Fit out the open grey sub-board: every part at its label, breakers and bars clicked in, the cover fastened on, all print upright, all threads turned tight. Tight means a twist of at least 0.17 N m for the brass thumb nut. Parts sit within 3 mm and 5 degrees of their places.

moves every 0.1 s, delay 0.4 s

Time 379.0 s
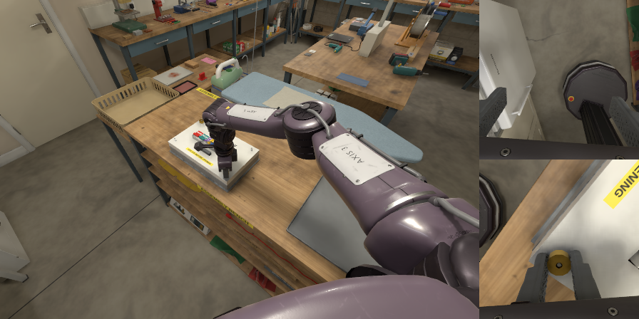C549 R487667373500600500500500600023e535569324 L372599265500600500584500554110e389509194 E479549

R501499499501556500500
R501499499501555500500
R501499499501555500500
R501499499501556500500
R501499499500556501500
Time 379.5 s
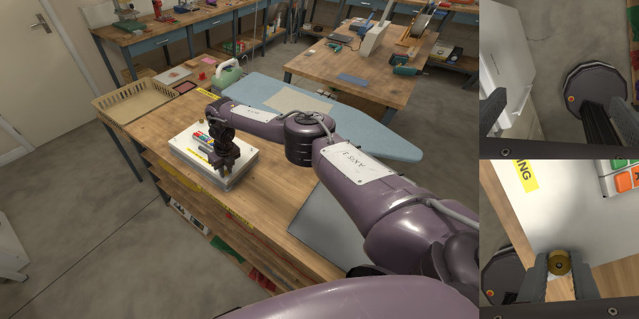C549 R487667373500600500587500550023e535573323 L372599265500600500584500554110e389509194 E479549

R501499499500555501500
R501499499501555500500
R501499499501556500500
R501499499500556501500
R501499499500555501500
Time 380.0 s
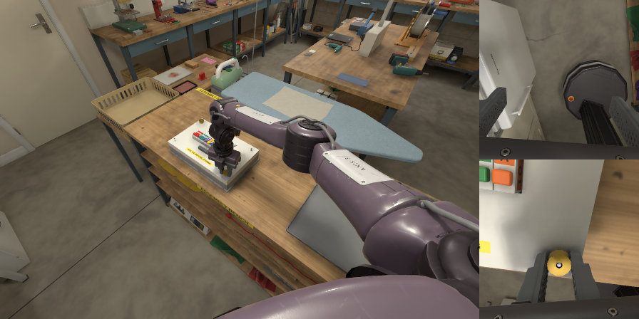C549 R487667373500600500585500448023e536577322 L372599265500600500584500554110e389509194 E479549

R501499499501555500500
R501499499501556500500
R501499499501556501500
R501499499501555501500
R501499500500555500500
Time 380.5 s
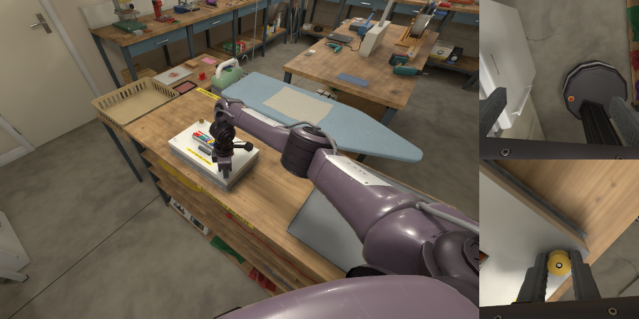C549 R487667373500600500496500400023e536581321 L372599265500600500584500554110e389509194 E479549

R501499500500552500490
R501499500501532501500
R501499500501511500500
hold
hold
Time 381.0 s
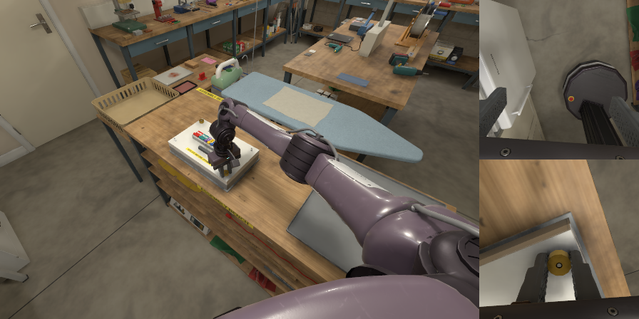C549 R487667373501600499407500464023e535584319 L372599265500600500584500554110e389509194 E479549

hold
hold
R501499500501499500511
hold
hold
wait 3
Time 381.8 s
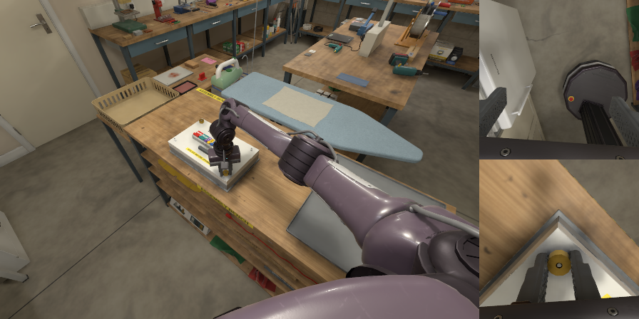C549 R487667373500600500402500483023e536585319 L372599265500600500584500554110e389509194 E479549

R502499497500487500500
R502499498500465500500
R502498499500449500500
R502499499500445500500
R502499498500444500500
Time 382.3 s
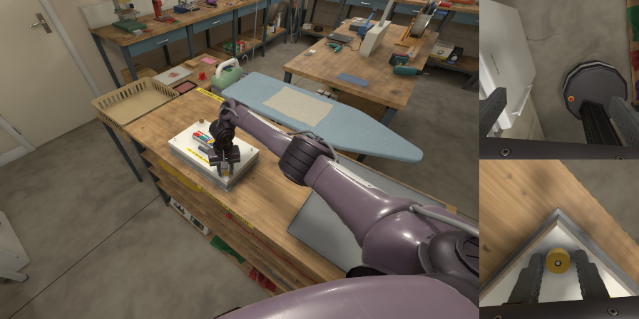C549 R487667373501600500402501482034e536585319 L372599265500600500584500554110e389509193 E479549

R502499498499444500500
R502499498499444500500
R501499498500444500500
R502499499500444500500
R502498499500444500500
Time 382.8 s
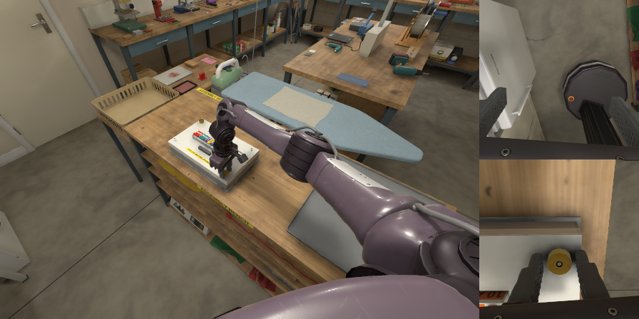C549 R487667373500600501452501412034e536583320 L372599265500600500584500554110e389509194 E479549

R502499498500445501500e497491503
R502499498500445501500
R502499499500444500500
R501499499500444500500
R501499498500445500500
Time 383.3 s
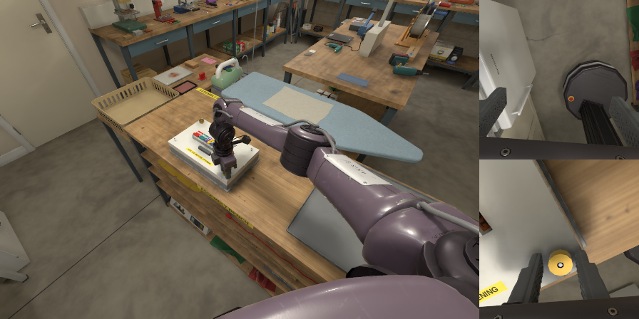C549 R487667373501600500555500416034e535579321 L372599265500600500584500554110e389509193 E479549

R501499498500444500500
R502499498500444500500
R502499498500445500500
R502499499500444500500
R502499499500444501500
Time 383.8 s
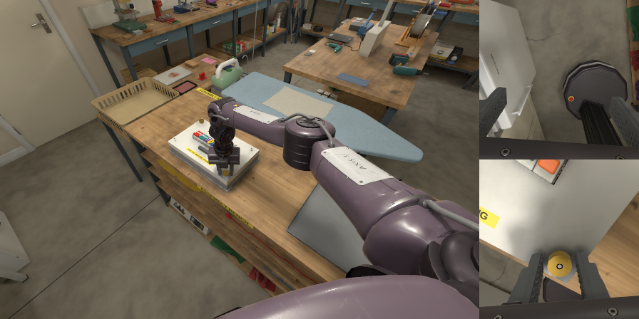C549 R487667373500600500598500518034e535574322 L372599265500600500584500554110e389509193 E479549

R501499498500444501500
R502500498500444500500
R502499498500457500481
R502499498500480500500
hold
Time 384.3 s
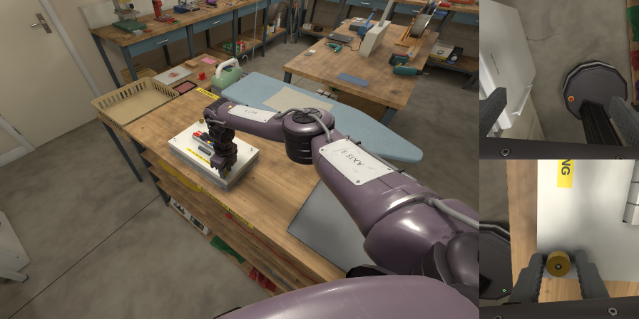C549 R487667373500600500541500591034e535571323 L372599265500600500584500554110e389509193 E479549

R502499499
hold
hold
R502499499500513500500
R502499499500536500500
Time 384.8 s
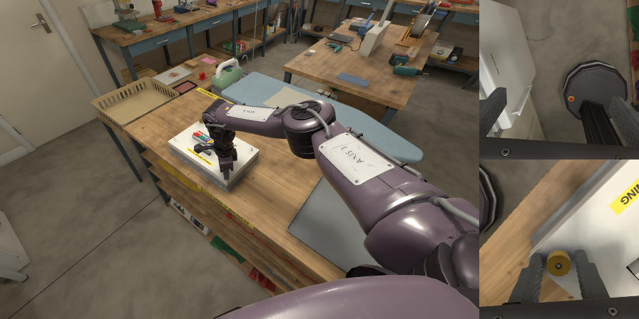C549 R487667373500600500482500598027e535568324 L372599265500600500584500554110e389509194 E479549

R502499499500551500500
R502499499500555500500
R502499499501555500500
R502499499501555500500
R502499499500556500500
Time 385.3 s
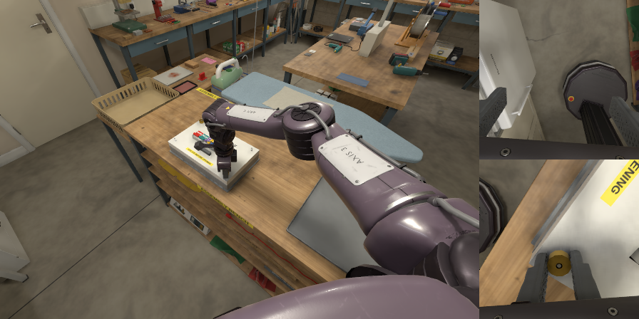C549 R487667373500600500507500600023e535569324 L372599265500600500584500554110e389509194 E479549

R501499499501556501500
R501499499501555500500
R501499499500555500500
R501499499500556501500
R501499499501555500500
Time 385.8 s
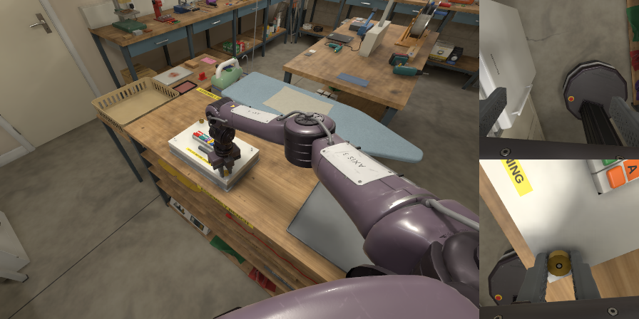C549 R487667373500600500595500532023e536575323 L372599265500600500584500554110e389509194 E479549

R501499499501555500500
R501499499500556501500
R501499499500556501500
R501499499501555501500
R501499499501555500500
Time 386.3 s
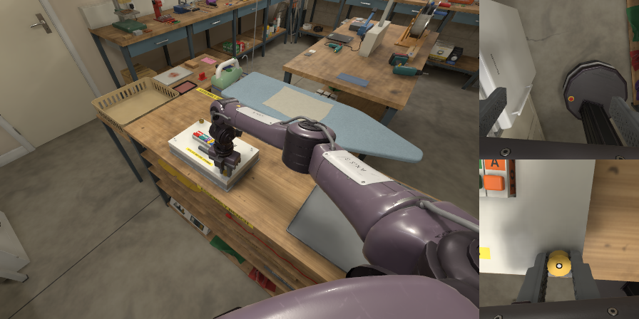C549 R487667373501600500581500441023e535578322 L372599265500600500584500554110e389509194 E479549

R501499499501556500500
R501499499501556501500
R501499499501555501500
R501499500500555500500
R501498500500556500500
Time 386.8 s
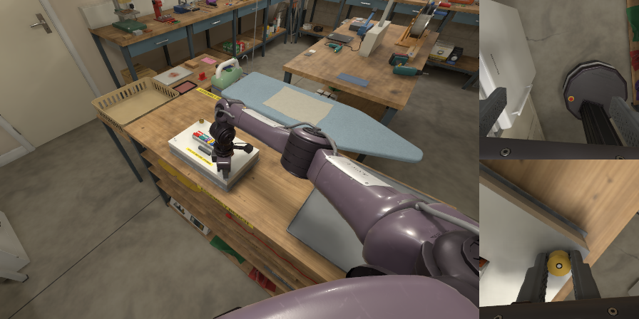C549 R487667373501600500488500401023e536581320 L372599265500600500584500554110e389509194 E479549

R501498500501543501500
R501498500501520501500
hold
hold
R501498500501500500511
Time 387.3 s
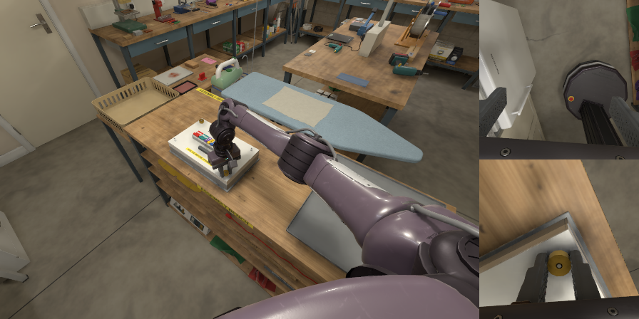C549 R487667373501600499407500463023e535584319 L372599265500600500584500554110e389509194 E479549

hold
hold
hold
hold
hold
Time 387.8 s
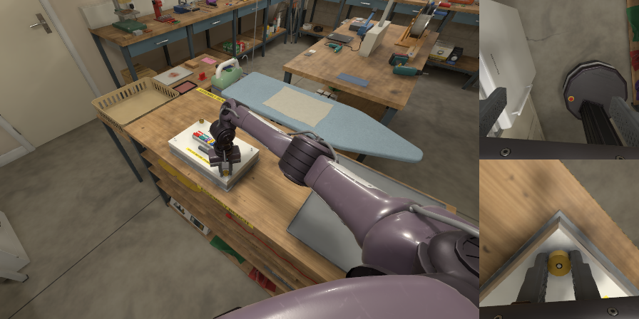C549 R487667373501600500402500481023e536585319 L372599265500600500584500554110e389509194 E479549

R502500498500495500500
R502500498500475500500
R501499498500455500500
R502498499500446500500
R502499499500444500500
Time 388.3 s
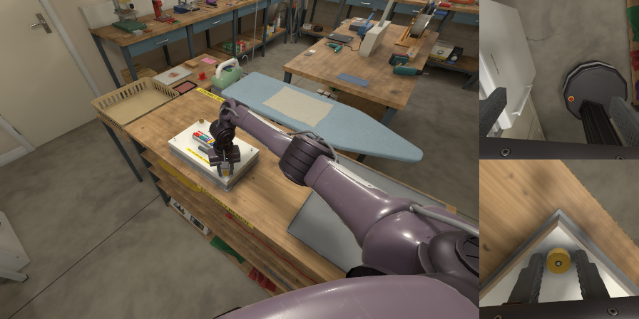C549 R487667373500600500402500480034e536585319 L372599265500600500584500554110e389509194 E479549

R502499498500444500500
R502499498500444500500
R502499499500444500500
R501499498500444500500
R501499498500445500500
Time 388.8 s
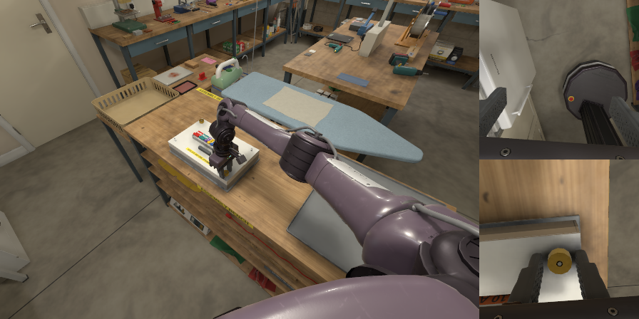C549 R487667373500600500445501416034e536583320 L372599265500600500584500554110e389509194 E479549

R502499499500445500500
R502499498500444500500
R502499498500444500500e493490503
R502499499500444500500
R501498499500444500500
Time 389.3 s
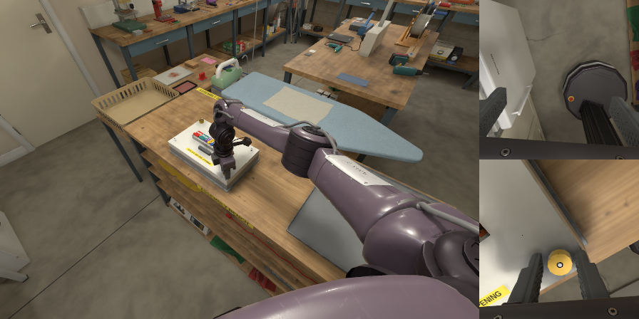C549 R487667373500600501547500412034e536580321 L372599265500600500584500554110e389509193 E479549

R502499498500445500500
R502499498500445500500
R502499498500444500500
R502499499500444500500
R502499499500444500500
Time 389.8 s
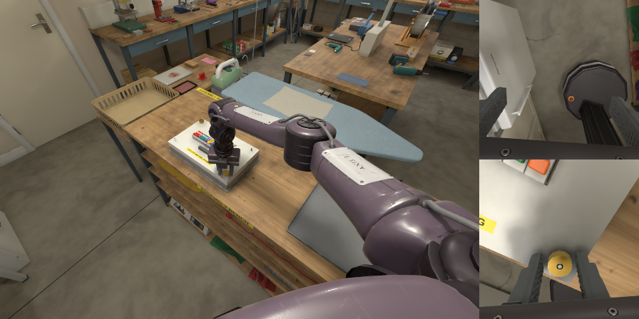C549 R487667373500600500600500499034e535575322 L372599265500600500584500554110e389509193 E479549

R501499498500444500500
R501499498500445500500
R502499498500448500481
R502499499500468500500
R502499499500489500500
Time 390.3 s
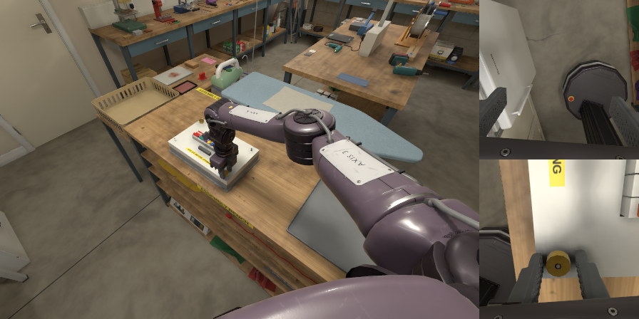C549 R487667373500600501539499592034e535570323 L372599265500600500584500554110e389509193 E479549

hold
hold
hold
R501499499500505500500
R501499499500525500500
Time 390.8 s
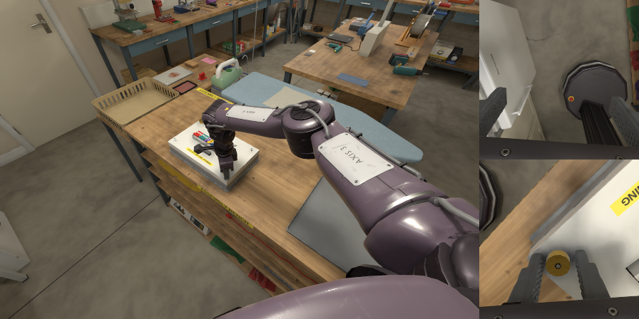C549 R487667373500600501479500598034e535568324 L372599265500600500584500554110e389509194 E479549

R501499499500546501500
R501499499500555501500
R501499499501557500500
R501499499501557500500
R501499499501557501500
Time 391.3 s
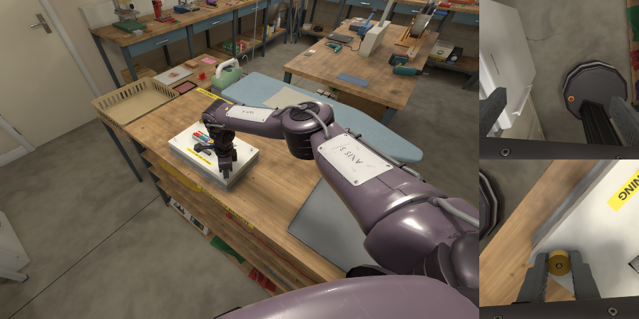C549 R487667373501600500495500600023e534569324 L372599265500600500584500554110e389509194 E479549

R501499499501557501500
R501499499500557500500
R501499499500557500500
R501499499501557500500
R501499499501557500500
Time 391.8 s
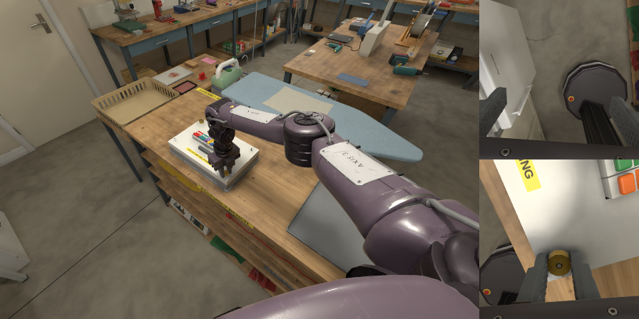C549 R487667373500600500585500552023e535574323 L372599265500600500584500554110e389509194 E479549

R501499499501557501500
R501499499501557501500
R501499499500557501500
R501499499500557501500
R501499499501556500500
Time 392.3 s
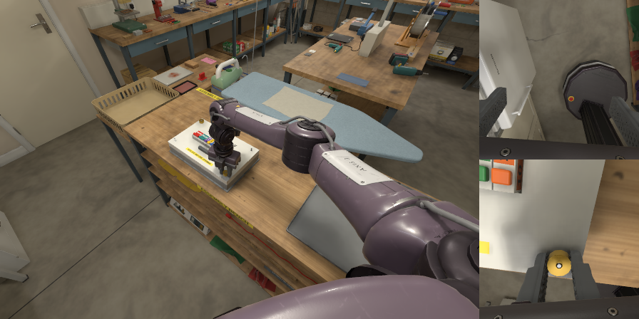C549 R487667373501600500585499448023e535577322 L372599265500600500584500554110e389509194 E479549

R501499499501556500500
R501499499501557501500
R501499499501557501500
R501499499501555501500
R501499499500545501500
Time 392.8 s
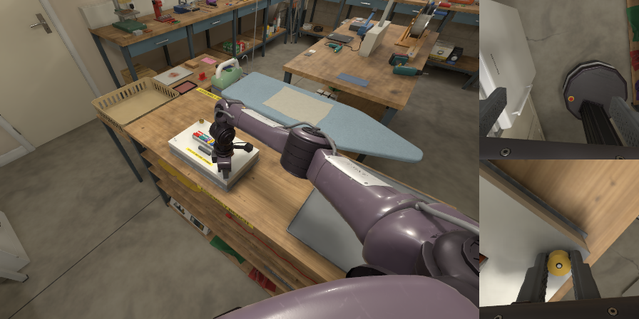C549 R487667373501600500494500400023e536581320 L372599265500600500584500554110e389509194 E479549

R501499499500534500500
R501499499500524500500
R501499499500517500500
R501499499500510500500
hold
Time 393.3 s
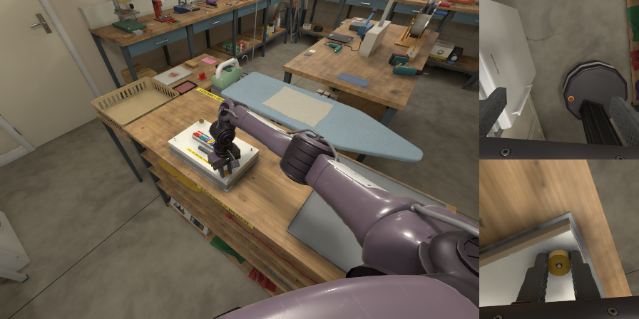C549 R487667373500600500412500452023e536584319 L372599265500600500584500554110e389509194 E479549

hold
R501499498501501501513
hold
hold
hold
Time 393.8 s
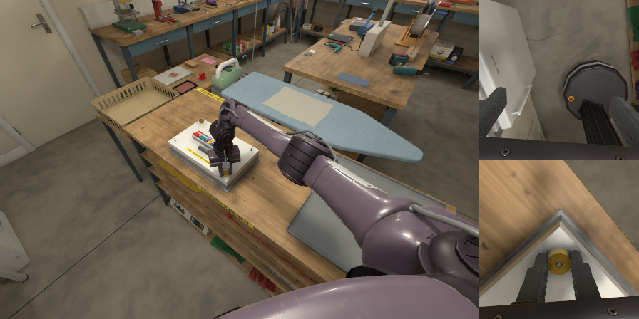C549 R487667373501600500403501477023e535584319 L372599265500600500584500554110e389509194 E479549

R502499498
hold
hold
hold
R502499499
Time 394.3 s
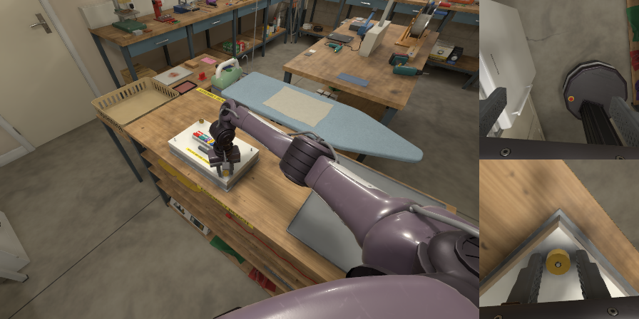C549 R486667373500600501403500477036e536585319 L372599265500600500584500554110e389509193 E479549

R502497499
R501490498
R501482499e499490504
R501478499e499478509
R501479499e500472511
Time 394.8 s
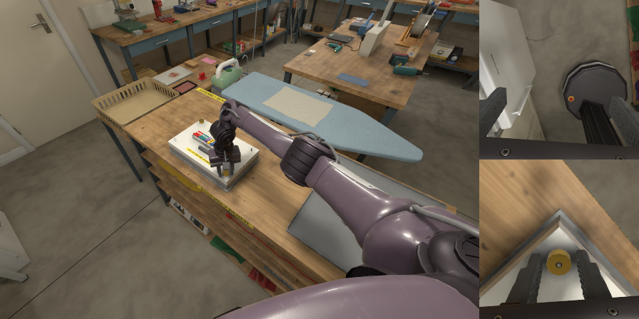C549 R487667373500600500403500478036e536585319 L372599265500600500584500554110e389509193 E479549

R503487498e498480508
R503495498e495492503
Re494499500
hold
hold
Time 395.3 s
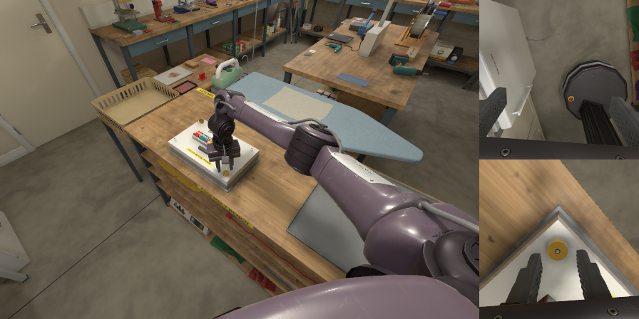C549 R486659373500600501403500478036e538578322 L372599265500600500584500554110e389509193 E479549

R502499498500500500500
B495496499
B486487496
B476477493
B468470490
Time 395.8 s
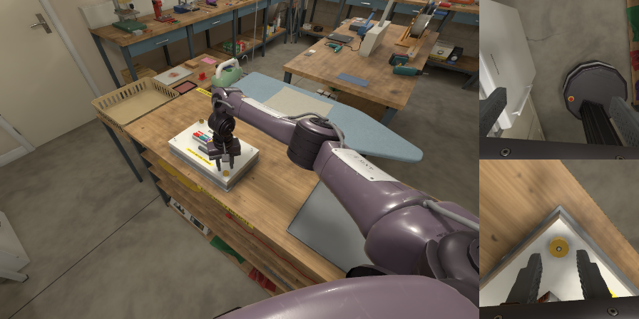C549 R487658373500600500403500478036e539576323 L372599265500600500584500554110e389509193 E479549

B461464488
B457460487
B456459487
B458461488
B462465489
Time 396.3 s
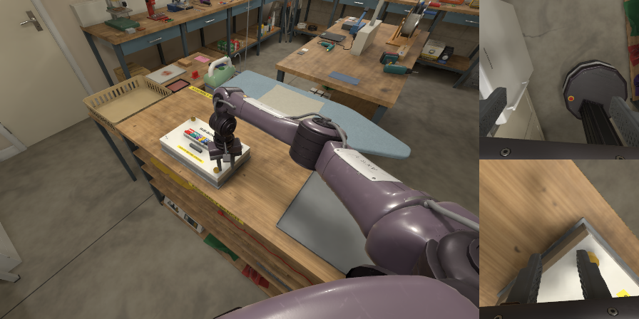C549 R489658373501600500403501478036e543577322 L374600264501600500584500554110e392509192 E479549

B469471491
B477479493
B487488496
hold
hold
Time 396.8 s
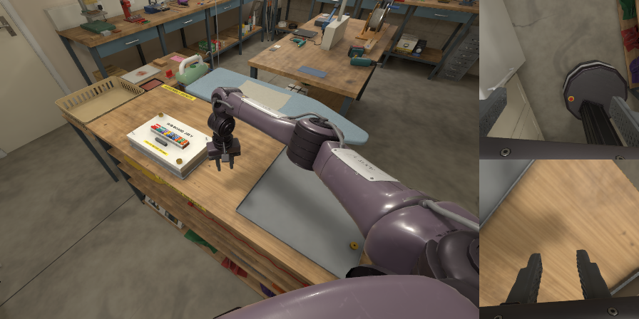C549 R486658373500600500403500478036e537576323 L371599265500600500584500554110e388509194 E479549

hold
hold
hold
hold
hold
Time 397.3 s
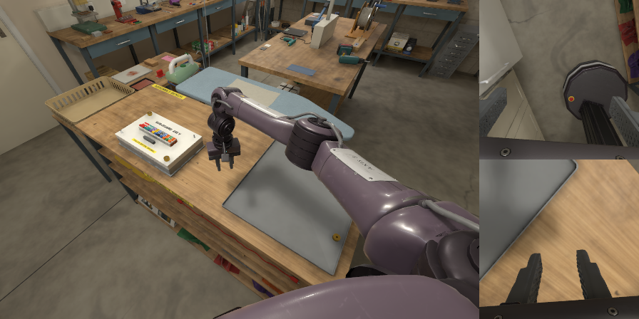C549 R486658374500600500403500478036e537576323 L371599265500600500584500554110e388509195 E479549

hold
hold
hold
R514489499500496500508e514489505
R530481498500491500500e532480509
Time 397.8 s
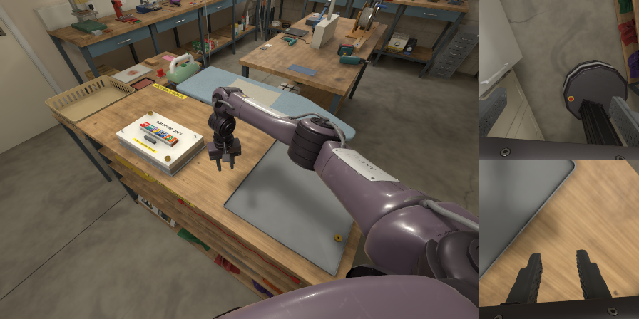C549 R487658373500600500403500478036e539577323 L372599265500600500584500554110e389509194 E479549

R548484497500490500500e546478508
R560491497500490500500e554477503
R566496497500490500500e555474498
R565498497499490500500e549472493
R564499497499490500500e543474490
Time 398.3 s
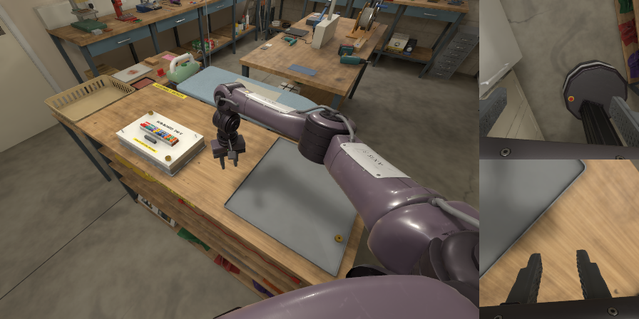C549 R493654373500600501404501471036e547572324 L372600265501600500584500554110e390509193 E479549

R564499497499490500500e540483487
R564499497500490500500
R564500496500490500500
R564499497500490500500
R565500498500490500500
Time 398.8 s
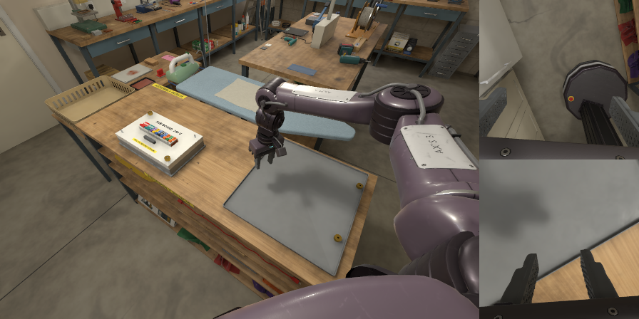C549 R526652372500600501412500453044e576558322 L372599265500600500584500554110e389509194 E479549

R564500498500490500500
R563499497500491499500
R563499497500490499500e517496485
R564499497500490500500
R564499498500490500500
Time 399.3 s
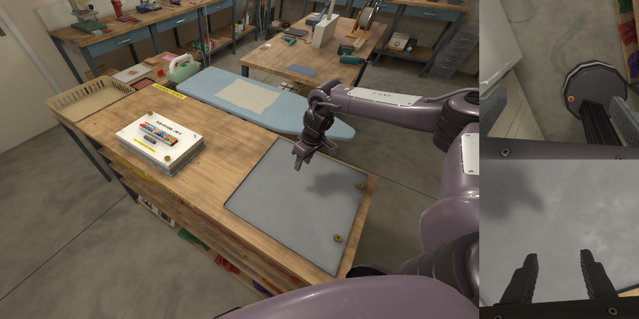C549 R562652371499600500422500437044e597556311 L371599265500600500584500554110e388509194 E479549

R563500498500490499500
R562505497500490499500
R558511497500490500500
R546519498500490500500
R531524499501490499500
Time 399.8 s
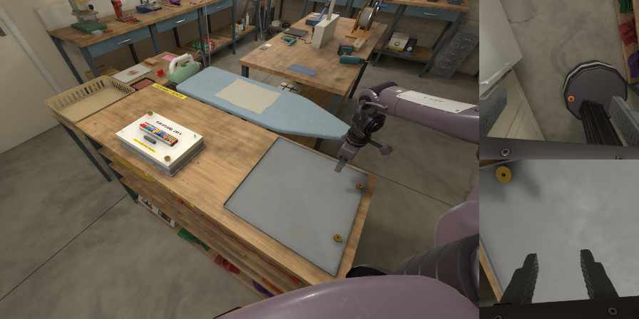C549 R597652370499600500436500423044e607555301 L371599265500600500584500554110e388509194 E479549

R517523499501489499500
R506517498501490499500
R501509498
R499502498500499500500
hold
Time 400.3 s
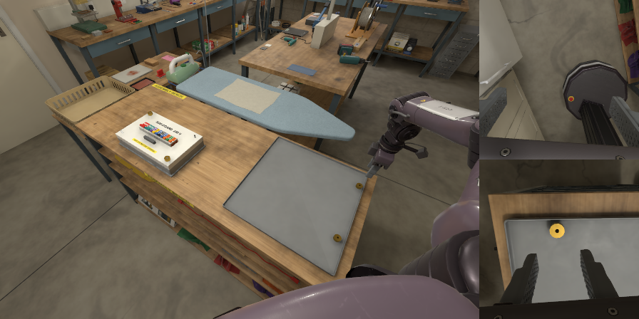C549 R625660369500600500451499413044e605559303 L371599265500600500584500554110e388509194 E479549

hold
hold
hold
R499498499
R498498499
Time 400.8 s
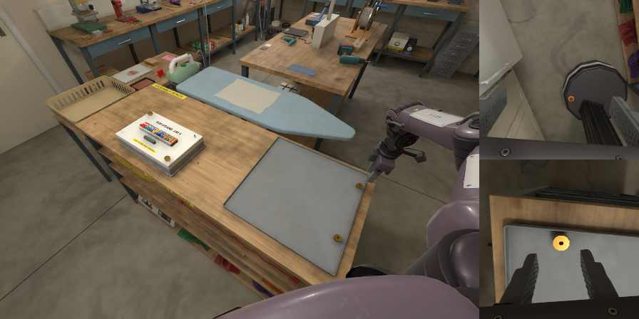C549 R627666369500600500459500409044e603562305 L371599265500600500584500554110e388509194 E479549

hold
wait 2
R497515498500500500494
R494531498
R495536499
R498533500
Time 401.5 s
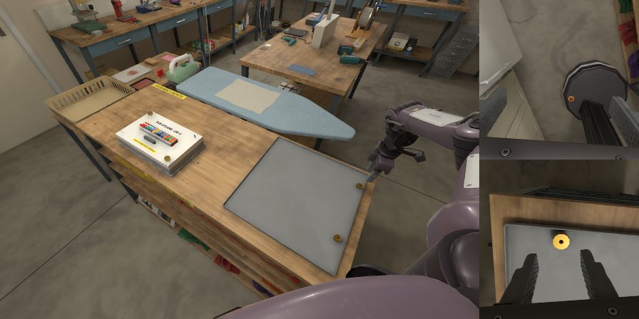C549 R626665369500600500459500409044e603562305 L371599265500600500584500554110e388509194 E479549

R499525499
R499515498
R500506498
hold
hold
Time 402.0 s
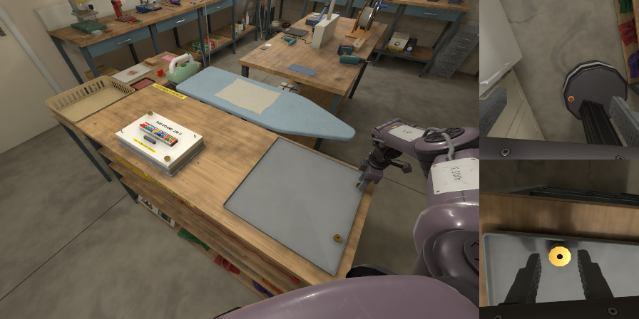C549 R625682369500600499459499409038e596572309 L371599265500600500584500554110e388509194 E479549

R499498499501500500462
hold
R500498498
hold
hold
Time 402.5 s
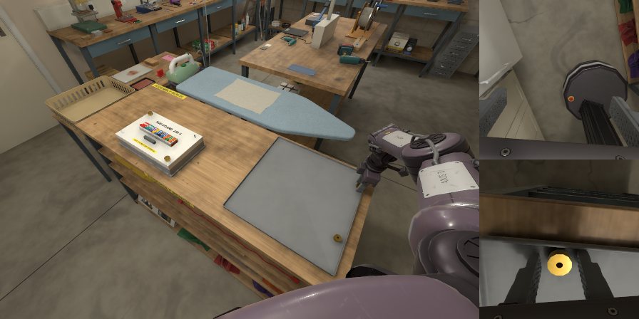C549 R625685369500600500459500409038e593576310 L371599265500600500584500554110e388509194 E479549

hold
hold
hold
hold
hold
